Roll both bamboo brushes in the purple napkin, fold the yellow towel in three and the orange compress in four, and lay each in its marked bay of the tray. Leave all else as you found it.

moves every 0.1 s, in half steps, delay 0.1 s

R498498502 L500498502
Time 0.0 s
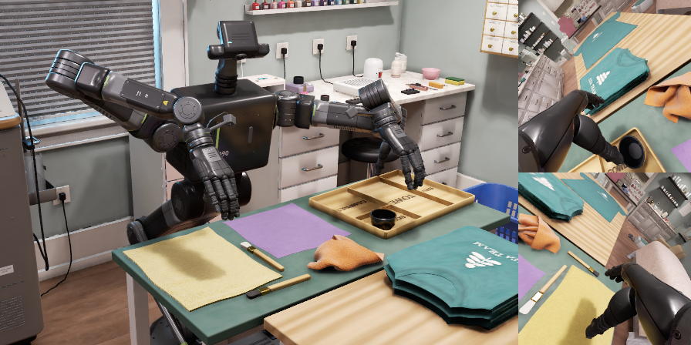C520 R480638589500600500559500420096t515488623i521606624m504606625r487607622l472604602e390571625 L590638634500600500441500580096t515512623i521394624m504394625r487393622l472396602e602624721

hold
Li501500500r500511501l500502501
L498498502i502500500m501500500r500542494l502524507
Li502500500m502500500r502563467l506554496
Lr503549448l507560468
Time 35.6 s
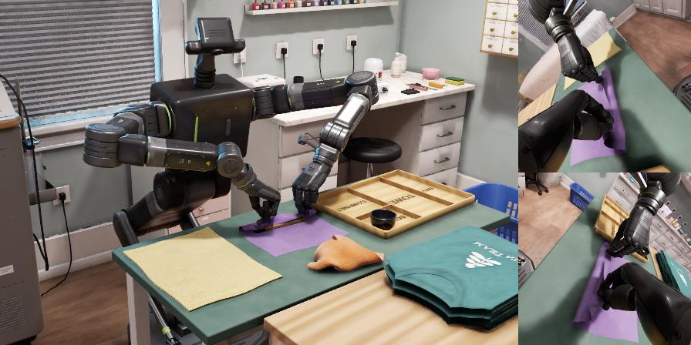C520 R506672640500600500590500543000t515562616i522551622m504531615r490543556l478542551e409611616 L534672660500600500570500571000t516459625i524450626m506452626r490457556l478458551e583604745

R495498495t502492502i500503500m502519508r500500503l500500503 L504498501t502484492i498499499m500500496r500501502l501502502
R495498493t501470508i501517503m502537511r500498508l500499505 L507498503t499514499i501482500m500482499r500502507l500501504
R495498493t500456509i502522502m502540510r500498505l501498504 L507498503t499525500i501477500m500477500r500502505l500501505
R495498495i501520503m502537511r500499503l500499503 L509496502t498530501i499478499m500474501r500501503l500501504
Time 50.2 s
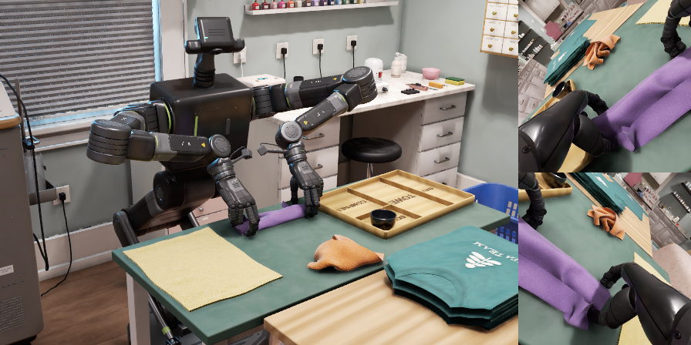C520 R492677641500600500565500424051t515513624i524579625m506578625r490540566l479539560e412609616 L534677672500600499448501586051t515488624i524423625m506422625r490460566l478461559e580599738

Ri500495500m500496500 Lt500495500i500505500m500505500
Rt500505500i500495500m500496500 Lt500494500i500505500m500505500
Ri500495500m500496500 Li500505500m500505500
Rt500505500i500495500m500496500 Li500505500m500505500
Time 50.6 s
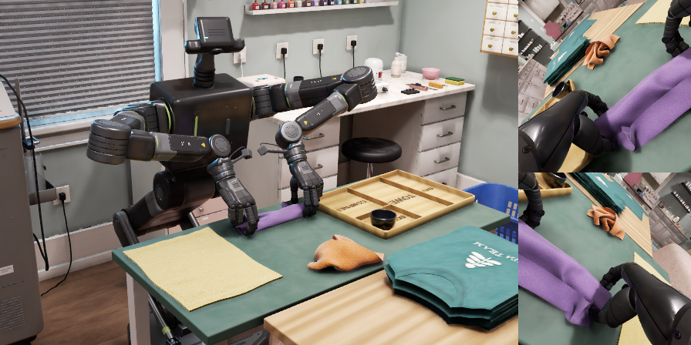C520 R492677641500600500565500424042t515516624i524574626m506573625r490540566l479539560e412609616 L534677672500600499448501586044t515488624i524429625m506428625r490460566l478461559e580599738

Rt500505500i500494500m500496500 Lt500494500i500505500m500505500
Rt500505500i500494500m500496500 Lt500493500i500505500m500505500
Rt500505500i500494500m500496500 Li500506500m500505500
Rt500505500i500494500m500496501 Lt500493500i500506500m500505500
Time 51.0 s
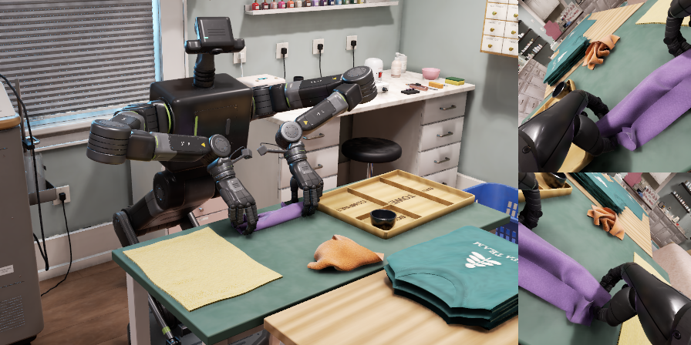C520 R492677641500600500565500424033t515520624i524569626m506568625r490540566l479539560e412609616 L534677672500600499448501586037t515486625i524435626m506435625r490460566l478461559e580599738

Rt500505500i500493499m500496500 Lt500492500i500506500m500505500
R498504502500498502500t500505500i500493499m500495500 Lt500492500i500507500m500505500
Rt500506500i500494500m500495500 Lt500491500i500507500m500505500
Rt500506500i500495500m500495500 Lt500491499i500507499m500505500
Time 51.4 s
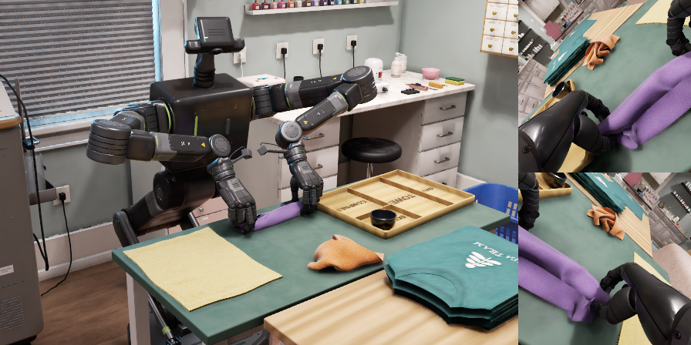C520 R492677641500600500565500424022t515524625i524561625m506562625r490540566l479539560e412609616 L534676672500600499448501586027t515483625i524441626m506441625r490460566l478461559e580599738

Rt500507500i500495500m500495500 Lt500491499i500508499m500505500
Rt500507500i499494500m500495500 Lt500490500i500507499m500505500
Rt501508500i499494500m500495500 Lt500492500i499506499m500505500
Rt501509499i500494499m500494499 Lt500490500m500506500
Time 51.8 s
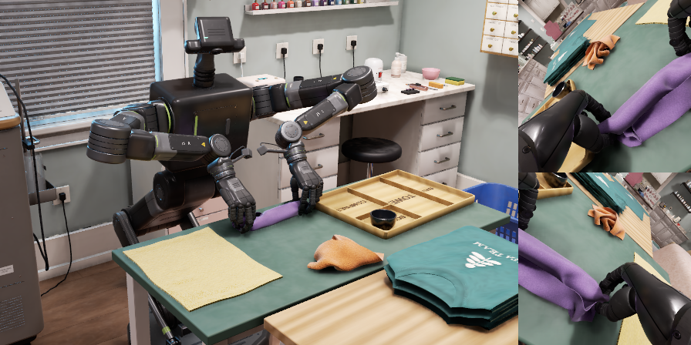C520 R492676641500600501565501424012t514528625i524555626m506556626r490540566l479539560e412609616 L534676672500600499448501586014t515478625i524450626m506447626r490460566l478461559e580599738

Rt501509499i500493499m500494500 Lt500488499
R500502500t500509499m500495500 L502504500t500487499
R500486500500502500500t501504499i499498500m500499500 L504488499500506498500t501487499
R500466500500506500500t502520493i497492497m499492495r500500499l500500499 L502466500500512500500t501488499
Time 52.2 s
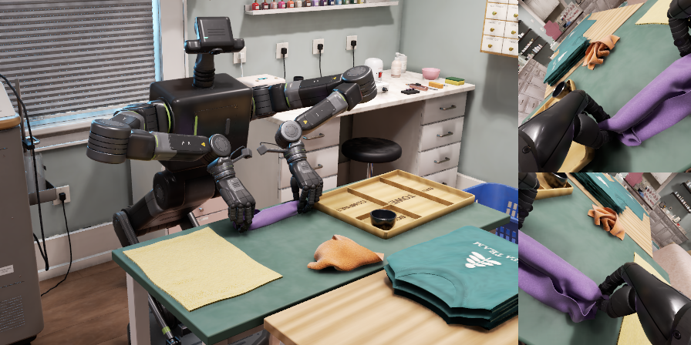C520 R492676641500600501565501424001t514534625i525550625m506550626r490540566l479539560e412609616 L534676672500600499448501586003t514472626i523455624m506453626r490460566l478461559e580599738

R500448502498508500500t504535484i494483493m498484491r500500497l500500497 L502446500500516500500t500489499
R499440504498508500500t507544474i492477488m497479486l501500497e501458506 L498438502500516500500t501480494i498506498m499508496r500500499l501500499
R497440505498508500500r500500497 L499440504500516500500t504465484i495514493m498516490r500500497l501500498
R498442502500508500500r500500497l501501498 L498442502500516502500t506452471i492521488m496522484l501500497e497470535
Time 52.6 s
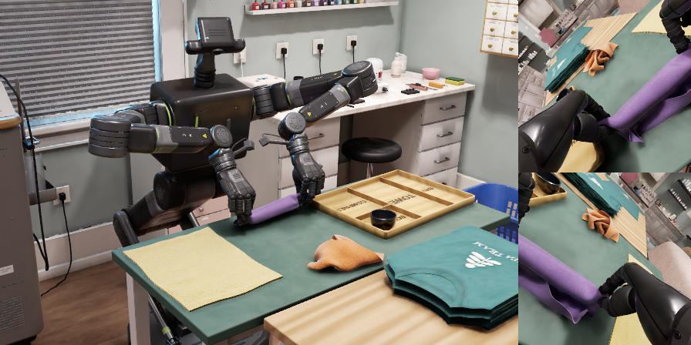C520 R492669641500600500562500421000t513539624i524548625m506547625r490540563l479539557e412605616 L535669671500600500456500590000t515466626i524453625m507452626r490460566l478461559e581595743

R498460502500506500500l501500498 L498460500t506453472r500500497e496476523
Rr500500497l500500498 L498480500500506500500m497521485r500500497l500500498
Rl500500498 Lr500500497l500500498
Rr500501497l500500498 Lr500500497l500499498
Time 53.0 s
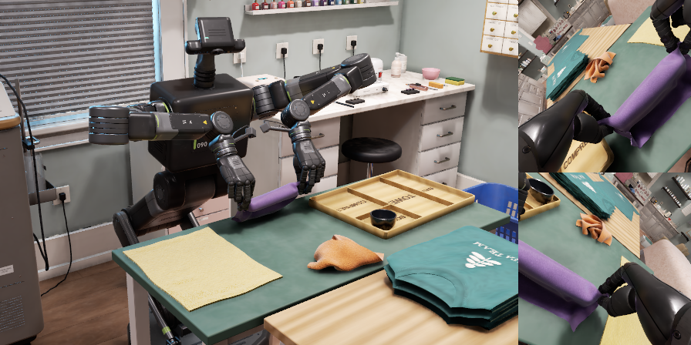C520 R492661641500600500559500419000t514540624i524549625m506547624r490540560l479539555e412599617 L534661672500600500462500593000t516464625i524453625m506453626r490460562l479460556e580590748

Rl500501498 Lr500499497l501499498
Rl500501498 Ll500499498
Rr500501499 Lr500499498l500499498
Rl500501499 Lr500499498l500499498
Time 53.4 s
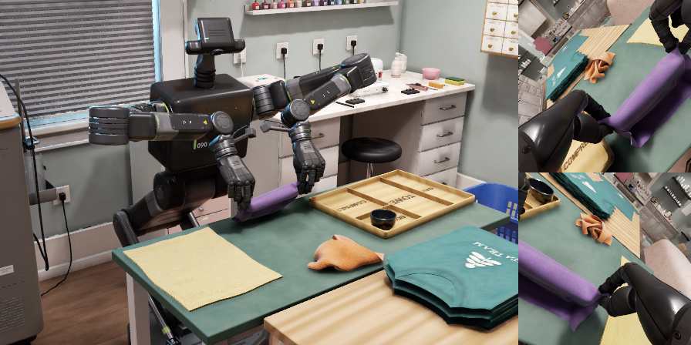C520 R492661641500600500559500419000t514540624i524549625m506547624r490541557l479541552e412599617 L534661672500600500463500593000t516464625i524453625m506453626r490459558l478459553e580590748

Rr499501499
Rr499501499 Lr500499499
Lr499498499
R502480498r500501499 L500482500
R504450491 L500452500500498500500
R513436475500490498500 L499436494500490500500
R524450457500476498500 L498450490500478500500
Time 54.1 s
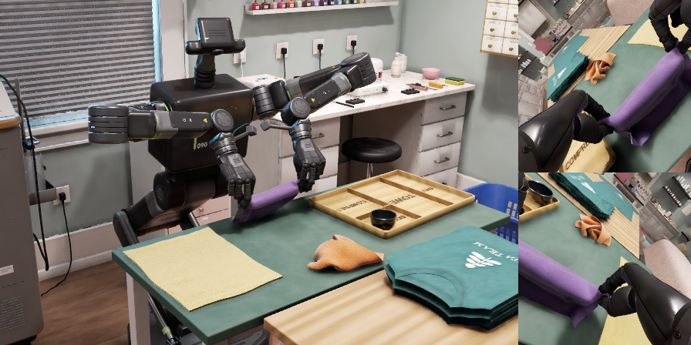C520 R492658640500600500559500419000t514540624i524549625m506547624r490543556l478541551e412598618 L535658671500600500463500593000t516464625i524453625m506453626r490457556l478458551e580589749

R537472438502464500500 L497474482502466500500e476466460
R543486428502460500500 L495488476502460500500
R547490426500460500500 L495490473500460500500
R549492427500460498500e499514496 L493490475500460498500
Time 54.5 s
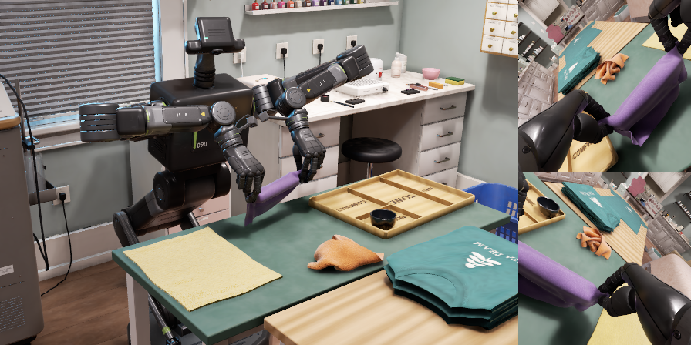C520 R499651630500600501573501431000t514540624i524549625m506547625r490543556l478541551e406599618 L534651668499600500446499584000t515464625i524453625m506453626r490457556l478458551e576583744

R552488431500460498500 L491488473500460498500
R554488432500460498500 L490488471500460500500
R554490434498458498500 L490488467500460500500
R555492436498460498500 L490492467500460500500e456484441
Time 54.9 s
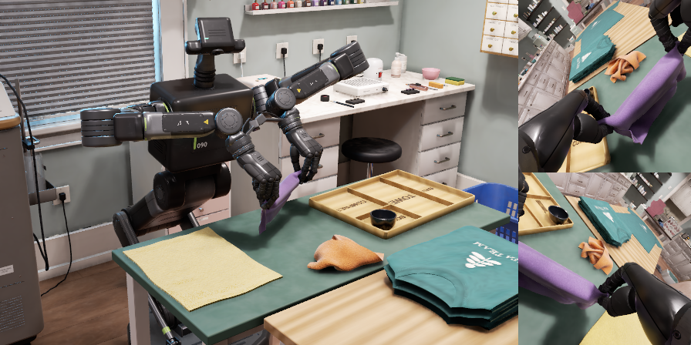C520 R508649617500600501588501453000t514540623i525549625m506547625r490543556l478541551e408601617 L533650663500600500426500567000t515464625i524453625m506453626r490457556l478458551e569579733

R556490440500460498500 L487490466500460498500
R556488442500460498500 L486490462500460500500
R556490444500458498500 L486490460500460500500
R559490446498458500500 L488490458500460500500
